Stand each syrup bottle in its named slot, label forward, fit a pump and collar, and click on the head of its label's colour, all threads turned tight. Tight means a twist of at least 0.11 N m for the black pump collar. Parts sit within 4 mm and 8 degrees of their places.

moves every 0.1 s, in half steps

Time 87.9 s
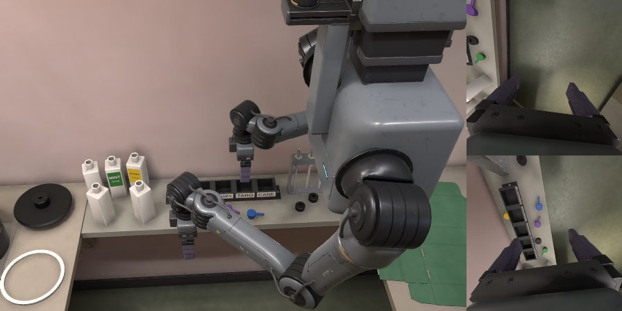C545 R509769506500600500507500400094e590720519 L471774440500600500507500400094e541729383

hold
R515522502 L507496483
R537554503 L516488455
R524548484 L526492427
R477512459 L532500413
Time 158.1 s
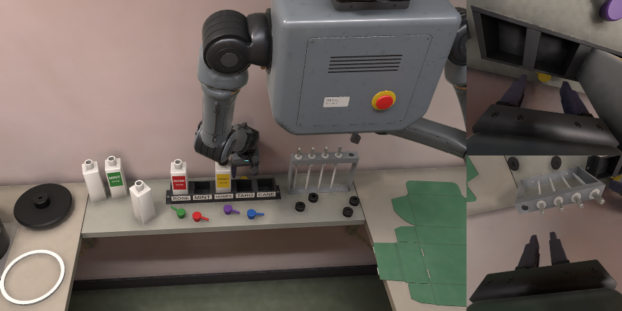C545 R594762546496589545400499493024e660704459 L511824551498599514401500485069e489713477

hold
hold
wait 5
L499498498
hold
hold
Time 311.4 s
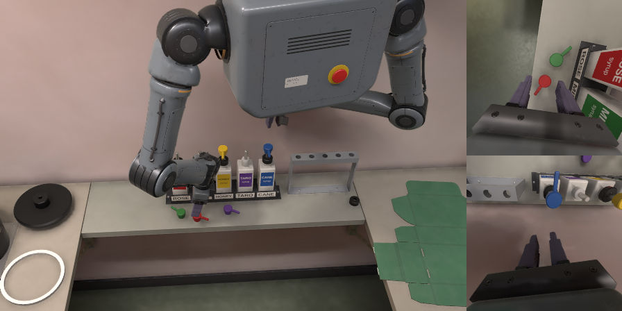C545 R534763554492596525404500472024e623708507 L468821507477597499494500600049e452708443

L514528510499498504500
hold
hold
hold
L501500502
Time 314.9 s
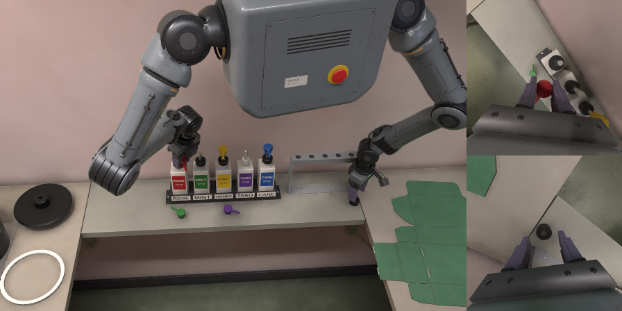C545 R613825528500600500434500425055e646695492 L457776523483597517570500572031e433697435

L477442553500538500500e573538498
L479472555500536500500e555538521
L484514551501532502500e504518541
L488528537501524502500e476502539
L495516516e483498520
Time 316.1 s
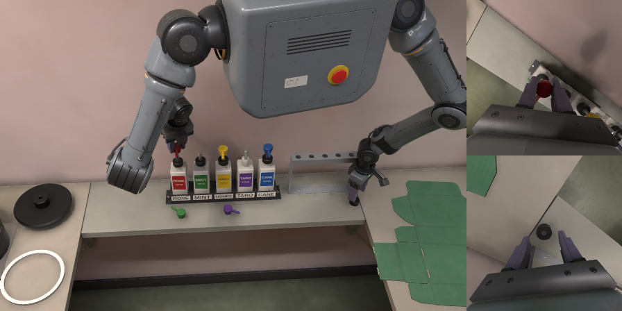C545 R613825528500600500434500425055e646695492 L453775535488597521587500549031e439703441

hold
hold
L499502498497502499500
L497506497
R502500499 L497510497500502500500
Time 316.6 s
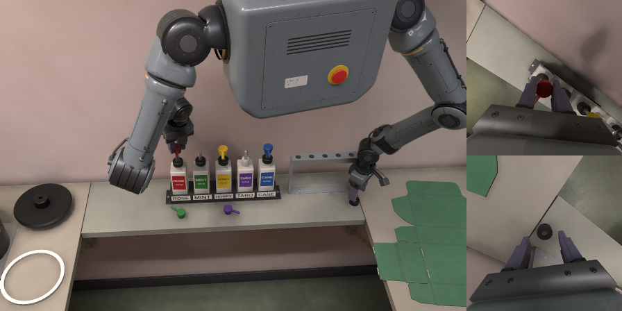C545 R613825529500600500434500425055e646695492 L453775535489597521587500549031e440703441

L497512497
L500516500
L503518501
L501518497
L500520492
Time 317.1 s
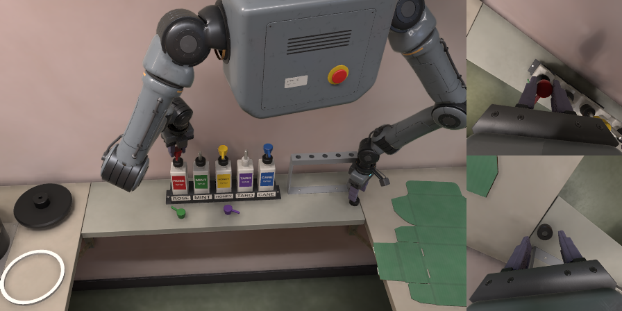C545 R613825529500600500434500425055e646695492 L453779535489597521588500548031e436702442

L501526489
L502530487
hold
hold
hold
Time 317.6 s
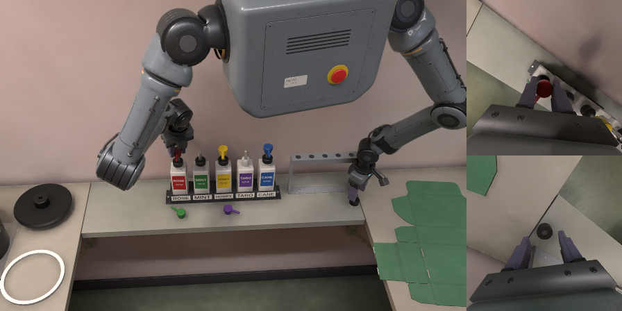C545 R613825529500600500434500425055e646695492 L453779535488597523588499548031e435701441

R503524495500498500500 L500516494
R504548492 L499502498
R500546494 L500492500
R501530497 L500486500
R501514502 L501488502
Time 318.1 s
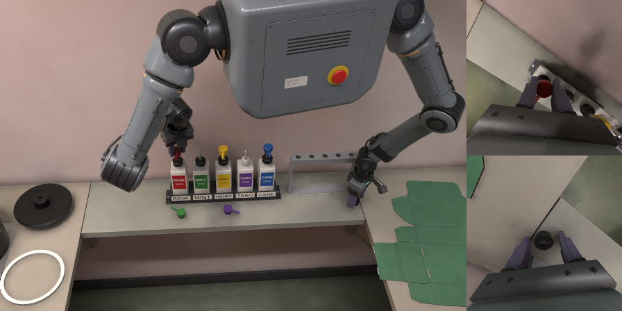C545 R613834528500600500435500424055e640700494 L453778535489597521588500548031e437702441

hold
hold
R500500500500500500460
R500500500500500500460
R500500500500500500460
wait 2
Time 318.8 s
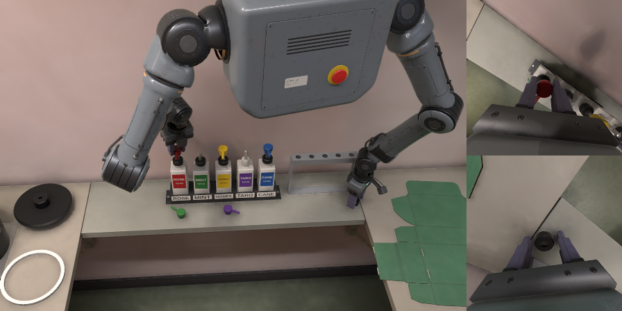C545 R613835528500600500435500424044e639700495 L453777535489597521588500548031e437702441

R500500500500500500460
R500500500500500500490
R500500500500500500490
R500500500500500500490
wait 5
R500464500 L500506500
R499430498 L500514500500500500515
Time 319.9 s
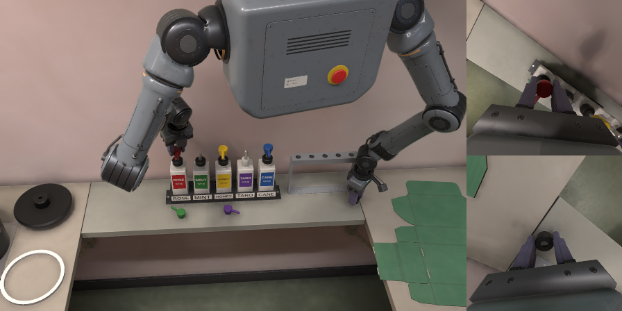C545 R613829528500600500435500424036e642698494 L452778535489597521588500548031e437702442

R504448486
R498476473500498500500
R482462464500484500500 L499500498
R471432461500470500500
R456422465500464500500
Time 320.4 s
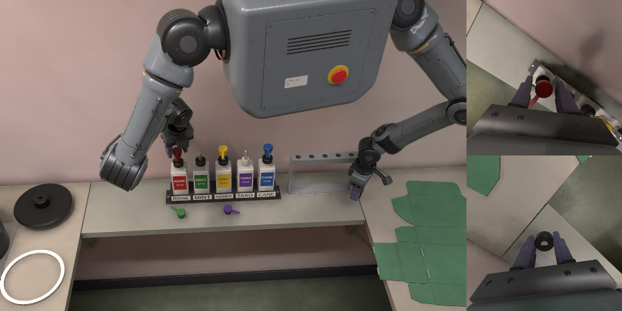C545 R609814520500600500447500415036e652689489 L453779535489597521588500548046e436702442

R436426469498464501500
R425434475498464501500
R420438479500462500500 L500494500
R417442482500462500500 L506462492
R414446485500464500500 L509436481500500500504e559514467
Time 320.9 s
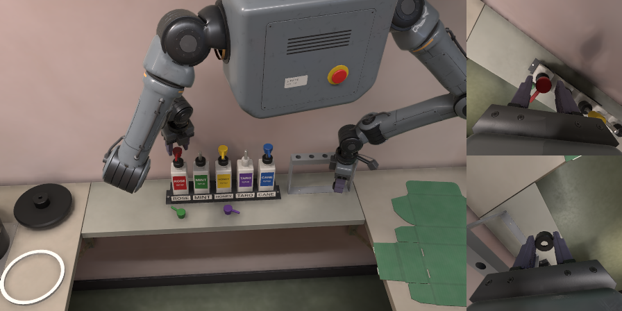C545 R588797514500600500479500402036e656686491 L453774534489597521588500548046e438702441

R412448487500464500500 L506464450496498499500e537496451
R411450490500464500500 L506510423493496498500e481466445
R406454493500464500500 L500552427495496497500e442454461
R406456495500464500500 L501580443495496497500
R408456501500464500500 L502594458495496497500
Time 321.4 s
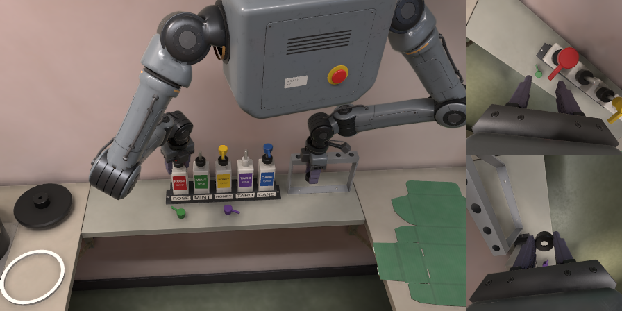C545 R563783512500600500514500401036e646695495 L455784517490598516586500551050e434696431

R407460504498464501500 L501598468494496495500
R404464507498464501500 L501600475494496495500e513516521
R403466511500466500500 L502600480495496497500e524524524
R403468519502476499500 L504600486495496497500e528530531
R401474524500486500500 L501598491495496497500e531532539
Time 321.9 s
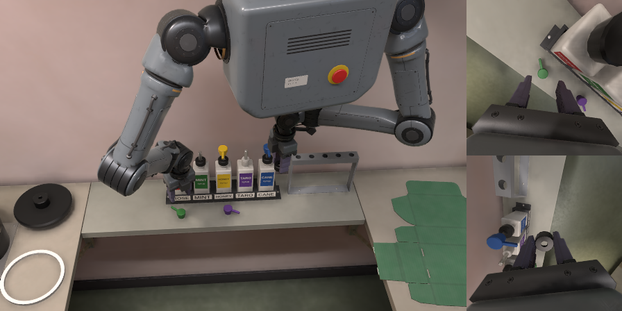C545 R536774515500600500542500409036e623708490 L455812511493599510584500554050e437700437

R402480534 L500584494497496497500
R407488545 L501564496497498497500
R416500561 L499536498
R430510572
R455520570
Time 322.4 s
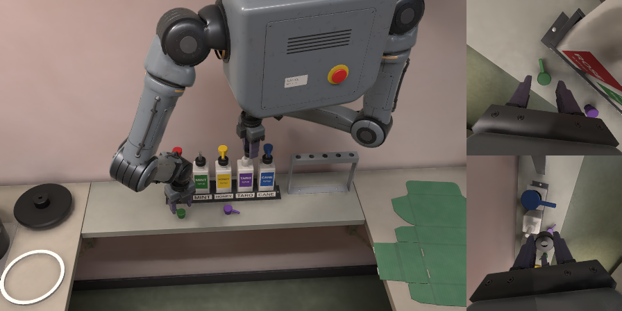C545 R513773530500600499543499410036e596714495 L455823511494599508583500555050e441705445

R478522559500492500500
R494514535500454500500
R497504511501420502500
R500502500503440501500
hold
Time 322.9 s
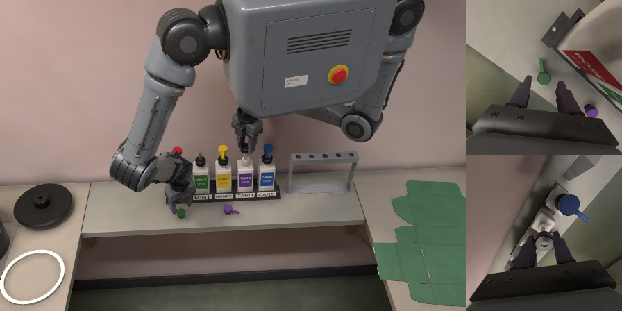C545 R512776537500600501576500435036e590714501 L455823510494599508583500555050e441705444

hold
L500500500
R500500500
R499504504
R500510506497500499500
R500518506
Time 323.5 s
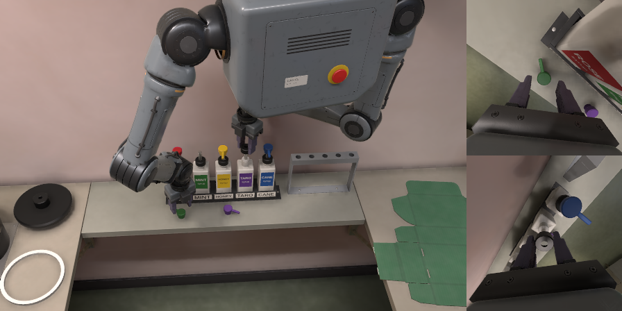C545 R512778537500600499576499435036e590714502 L455823511494599508583500555050e441705444

R499528503500500500500
R500542500
R502552499
R500546500
R500532500500508500500
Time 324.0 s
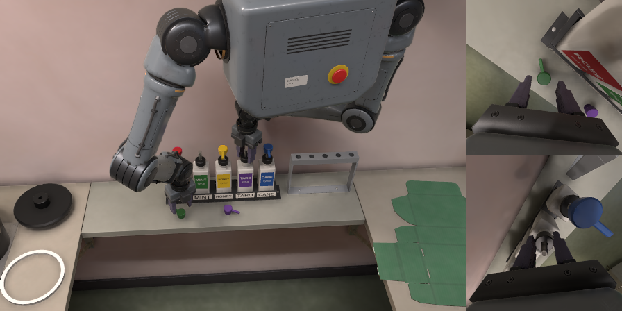C545 R512789538501600500575499434036e592714510 L455823511494599509583500555050e441705444

R499516498500546500500
R501506497500586500500
R501506497502606499500
R502506499500608500500
R500506500500610500500
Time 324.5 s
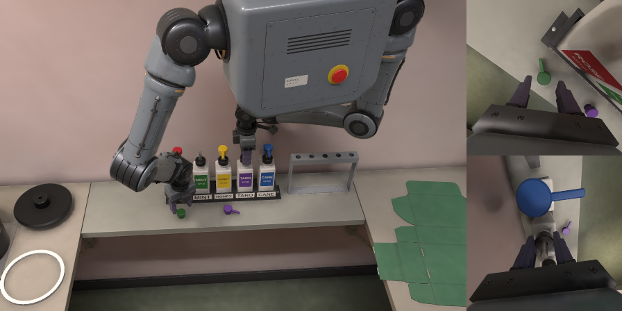C545 R512790538500600499501499400036e592714504 L455823511494599508583500555050e441705444

R500506500502610499500
R500506500502610499500
R502506499502610499500
R502506499502610499500
R502506499502608499500
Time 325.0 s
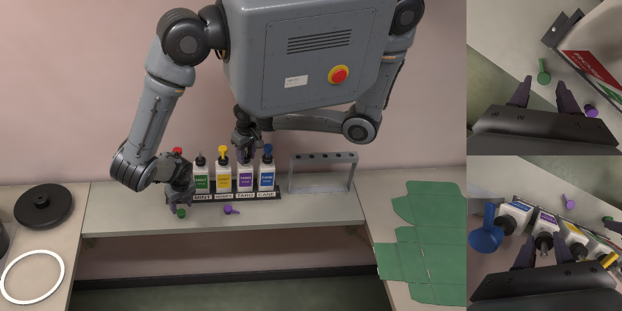C545 R512790537500600499415500448036e590714499 L455823510494599508583500555050e441705444

R501506502502608499500
R500506500501610497500
R502506499499610498500
R502506499500610500500
R502506499499610498500
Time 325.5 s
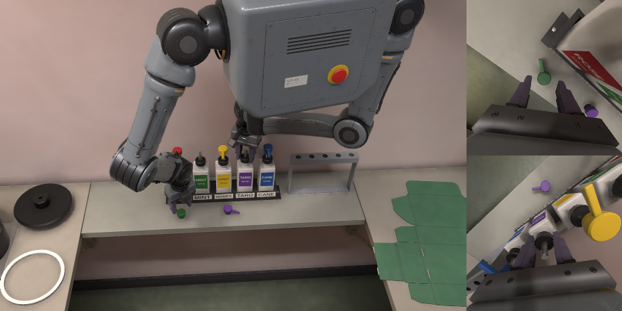C545 R511790538500600499411500546036e583714493 L455823511494599508583500555050e441705444

R504508499499596498512
R503506497500522500500
R505506496500442500500
R506506500500404500500
R500502500501398502500
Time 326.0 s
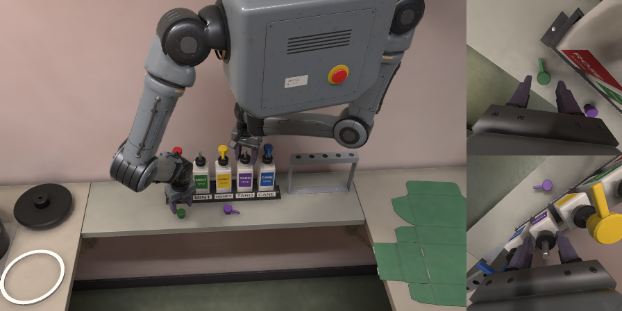C545 R512791538501600499403501526048e583714494 L455823511494599508583500555050e441705444

R497498499501398502500
R500500500498398501500
R501500502498398501500
R500500500498400501500
R501500497500400500500
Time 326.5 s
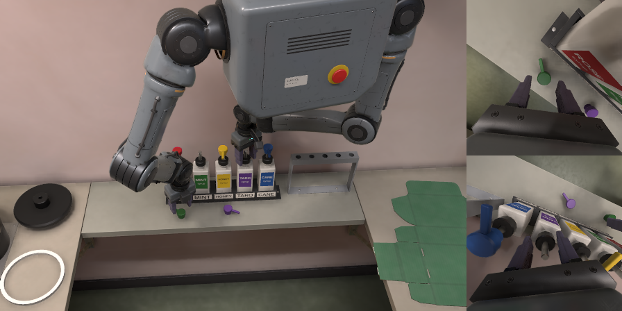C545 R512791537501600499425500434048e590714498 L455823510494599508583500555050e441705444

R500500500501398502500
R500500500498398501500
R498500501498400501500
R498500501498400501500
R500500500500400500500
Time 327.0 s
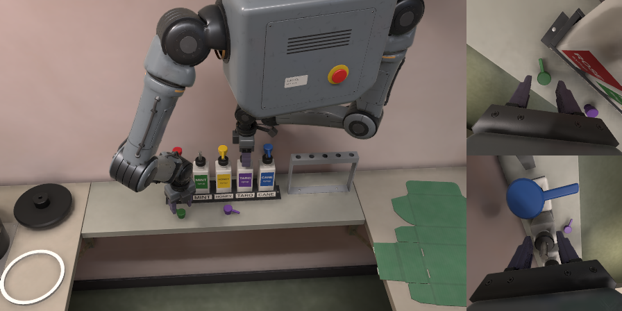C545 R512791537501600499512499401048e592714504 L455823511494599508583500555050e441705444

R502500499500398500500
R500500500498398501460
R500500500498400501460
R500500500498414501460
R500502500500486500500
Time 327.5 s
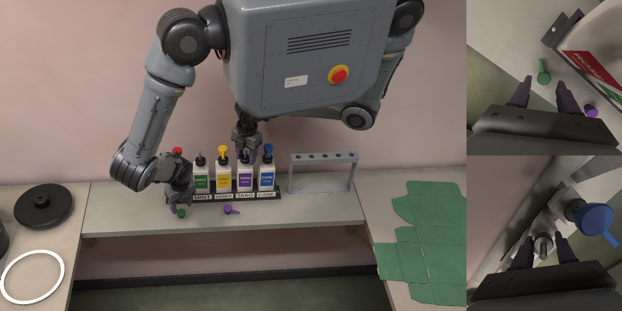C545 R512791538501600500582499443037e592714512 L455823511494599509583500555050e441705444

R497500499500564500460
R499500496500600500490
R499500498500606500490
R500500500500606500490
R500500500500604500500
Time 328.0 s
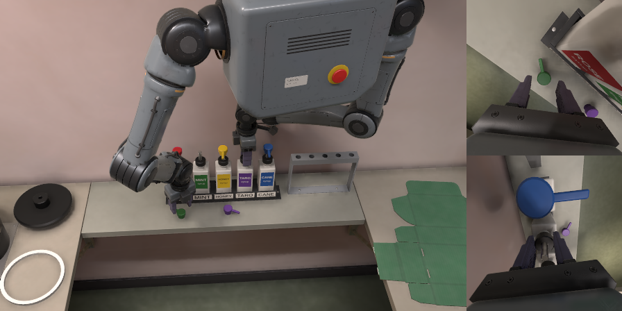C545 R512791537500600499504499400036e592714505 L455823511494599508583500555050e441705444

R500500500502604499500
R500500500502604499500
R500500500502604499500
R501500502502604499500
R501500502501602497500
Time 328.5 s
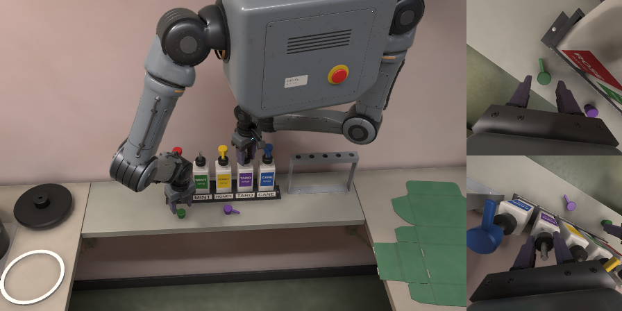C545 R512791537500600499418499443036e590714499 L455823510494599508583500555050e441705444

R501500502499602498500
R500500500501604497500
R502500499501602497500
R502500499499602498500
R502500499499588498512
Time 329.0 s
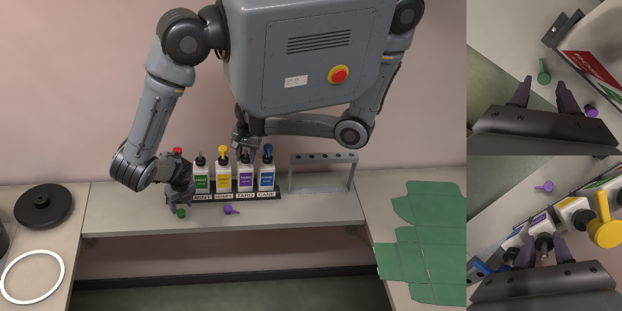C545 R511791537499600499407499536036e584714493 L455823511494599508583500555050e441705444

R502500499501514497500
R503500501501434497500
R503498503499396498500
R500500500499388498500
R500500500500390500500
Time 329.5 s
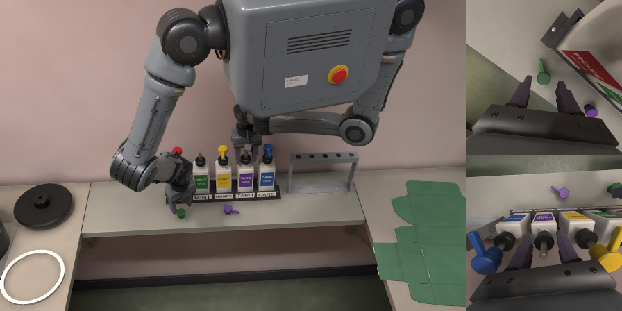C545 R512791537501600500405500469048e588714497 L455823511494599508583500555050e441705444

R500500500498392501500
R500500500498392501500
R498500501498392501500
R502500499500392500500
R502500499501392502500
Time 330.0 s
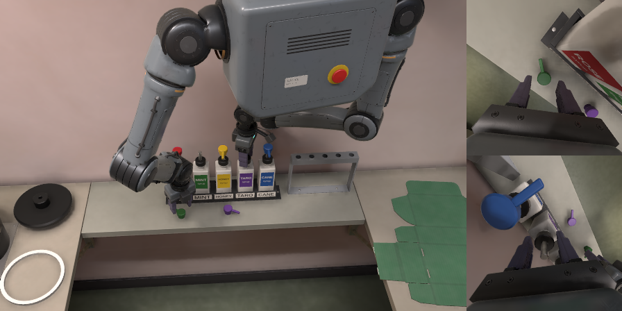C545 R512791537501600500479500402048e592714502 L455823511494599508583500555050e441705444

R500500500499392503500
R498500501498392501460
R498500501500392500460
R500500500500400500460
R502500499498438501460
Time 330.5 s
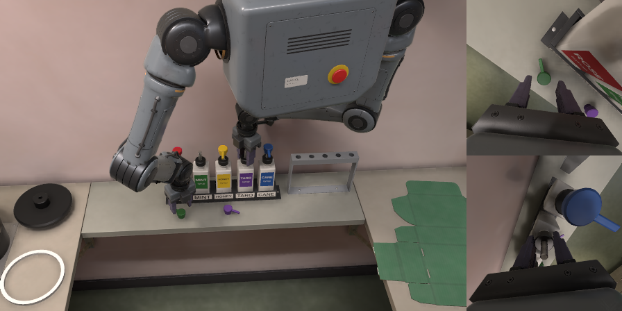C545 R512791538500600500569500427036e592714510 L455823511494599509583500555050e441705444

hold
R501500497499498498500
R499500498
hold
hold
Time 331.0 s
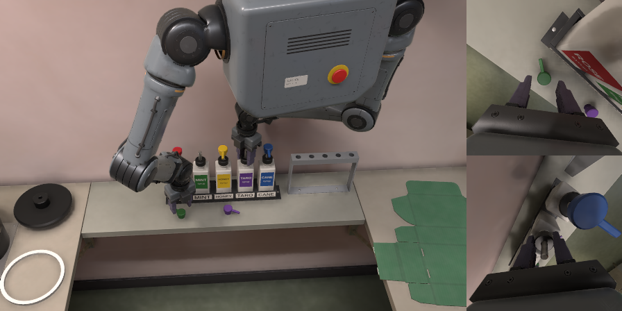C545 R512791537500600500571500430036e592714511 L455823511494599508583500555050e441705444

hold
R500500500500546500500 L499530503
R500500500500592500500 L497556505500498500500
R502500499500608500500 L500550506
R502500499500610500500 L499532503500500500460
